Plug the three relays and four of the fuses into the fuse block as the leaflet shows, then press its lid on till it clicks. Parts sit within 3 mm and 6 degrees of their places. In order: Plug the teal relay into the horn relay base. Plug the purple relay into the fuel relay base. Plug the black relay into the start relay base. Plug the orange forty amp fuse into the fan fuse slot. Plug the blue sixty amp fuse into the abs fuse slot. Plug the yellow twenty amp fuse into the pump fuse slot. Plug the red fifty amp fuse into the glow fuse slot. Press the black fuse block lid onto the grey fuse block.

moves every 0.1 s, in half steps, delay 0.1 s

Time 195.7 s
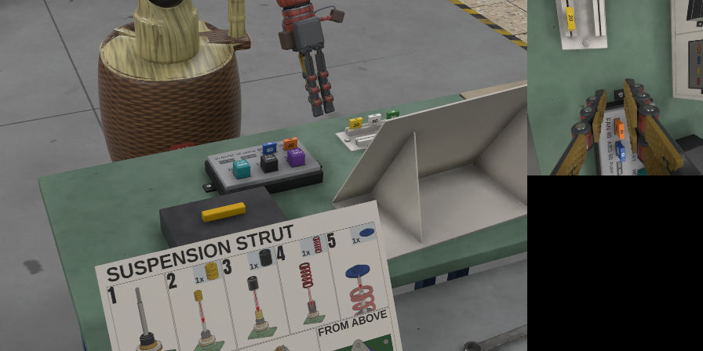C534 R529702622524592471534464413023e454573701

R593498571535498522500
R577500562535500528500
R555502547531500529500
R529514528524500521500
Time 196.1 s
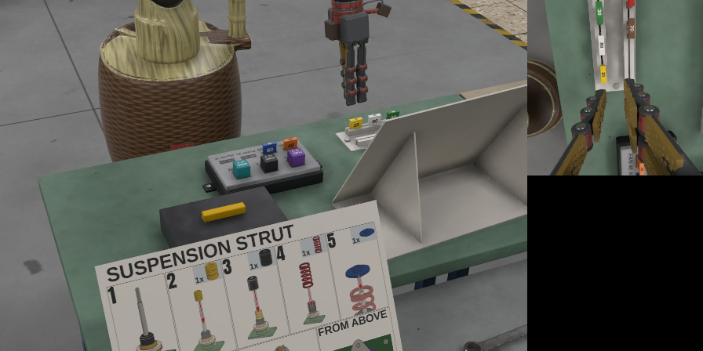C534 R546702635508599491538489408023e468576696

R511530513515500512500
R498538505
R497528503
R497516503
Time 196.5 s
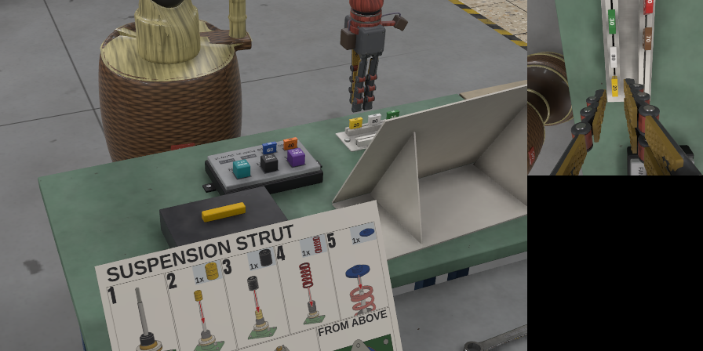C534 R549709637500600500538500408023e478581690

R499504503
hold
hold
hold
R498504501
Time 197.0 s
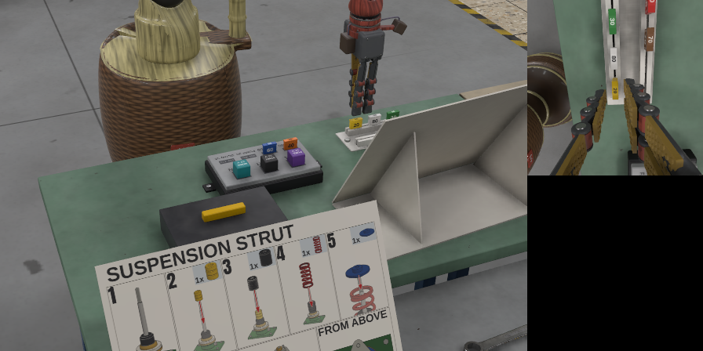C534 R549710638500600500538500408023e479582690

R496514499
R496528499
R496538501
R496534501
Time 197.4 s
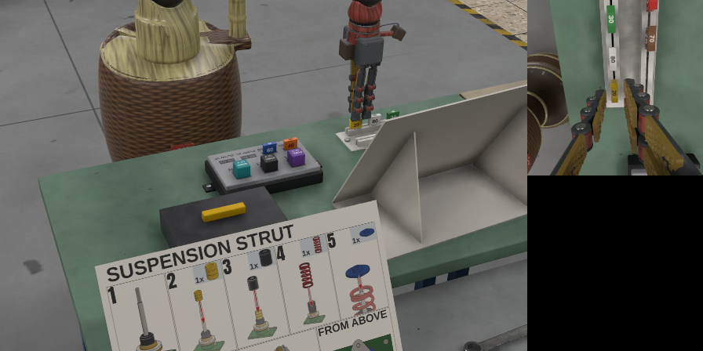C534 R548714637500600500538500408023e480583689

R496522501
hold
R497500503
hold
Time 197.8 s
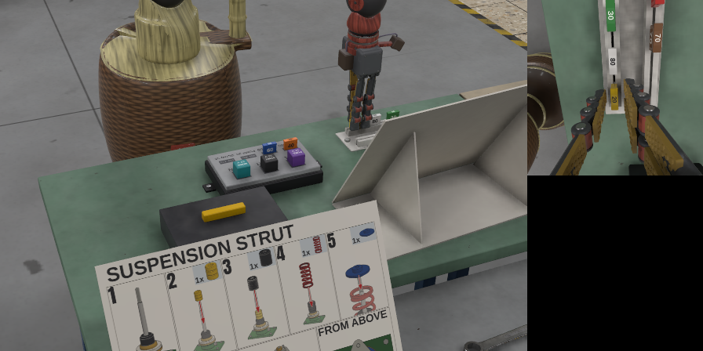C534 R548719637500600500538500408023e482585687

hold
R498496501500500500477
hold
hold
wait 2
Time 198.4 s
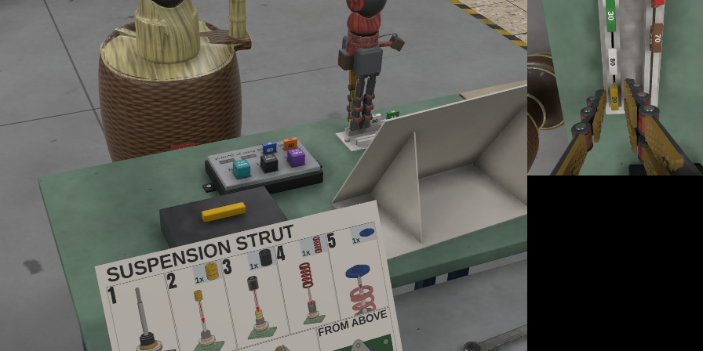C534 R548719637500600500538500408021e482585687

hold
hold
hold
hold
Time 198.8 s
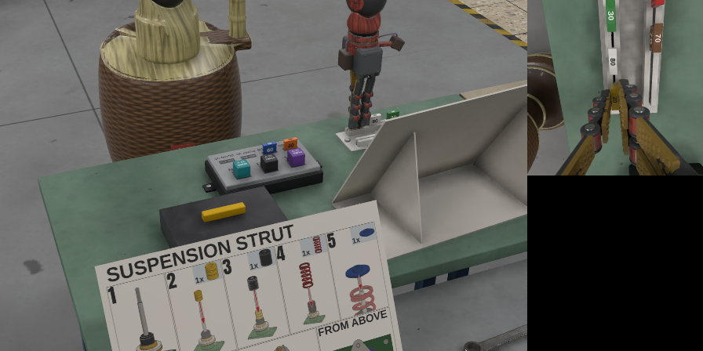C534 R548719637500600500538500408008e482585687

hold
R498494501
R498486501
R498474501
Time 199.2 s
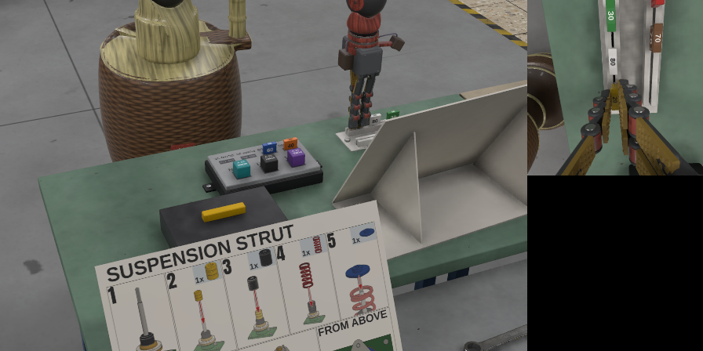C534 R548719637500600500538500408008e482585687

R498444501499500498500
R493418498496500495500
R479406488486500486500
R459416474477500476500
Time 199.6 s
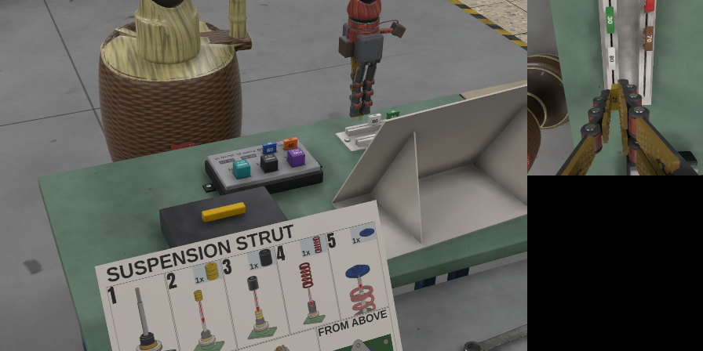C534 R548709637502600499538498408008e477581691

R433444456469500471500
R411472440464500470500
R400492431464502475500
R397496430467502484500
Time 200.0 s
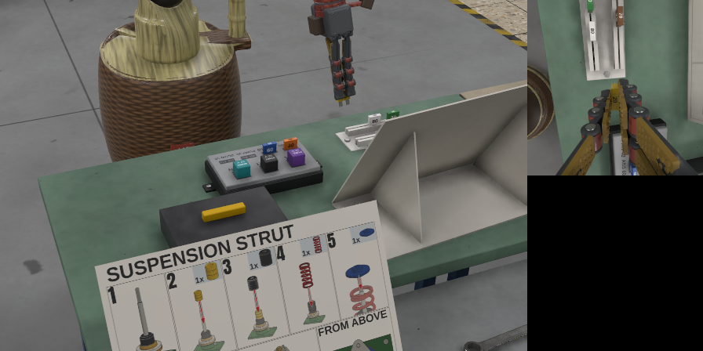C534 R536697628521596480536473410008e458573701

R395498431478502497500
R394500433493502511500
R393500432512504521500
R394500433525502529500
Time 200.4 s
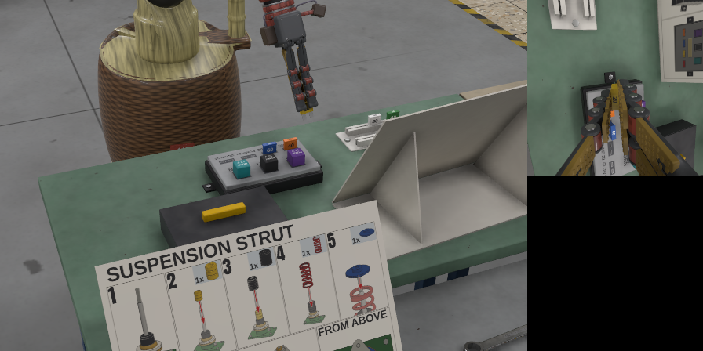C534 R515697614526590465533458415008e448571705

R397498437536502530500
R407500446540502528500
R432508463535500522500
R459522479527500516500
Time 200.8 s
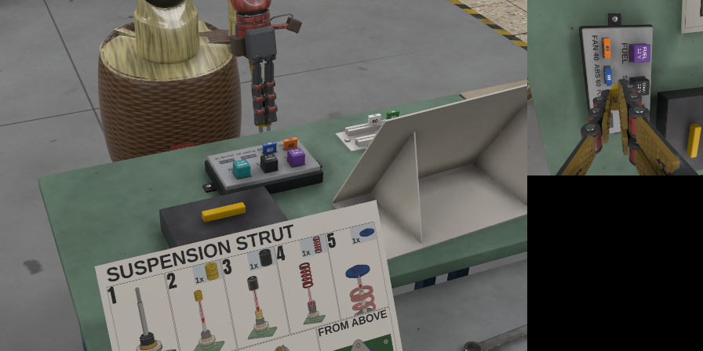C534 R495697600508599486537484409008e451573690

R481540494516500509500
R492552501
R497544503
R498526501
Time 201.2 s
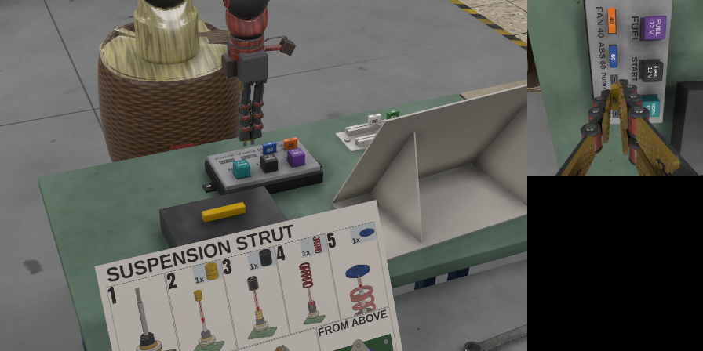C534 R490705597500600500538500408008e454578679

R498508501
R498502501500500500500
hold
hold
